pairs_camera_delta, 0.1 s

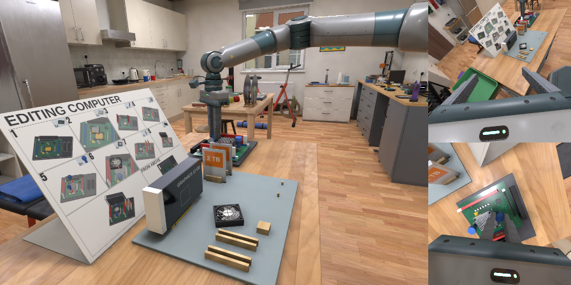R 3 -29 887, 3 95 32, -52 -26 81, 23. L -3 9 0, -34 37 87, 94 6 34, 128. Base. Camera 337, -3 -95 -32

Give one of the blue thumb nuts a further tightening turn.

R: position x=+0 y=+0 z=-1 rotation rx=+1.1 ry=+31.7 rz=+10.8 grip=-23 | L: position x=+0 y=+0 z=+0 rotation rx=+0.0 ry=+0.0 rz=+0.1 | base forward=+0 left=+0 turn_left=+0.0
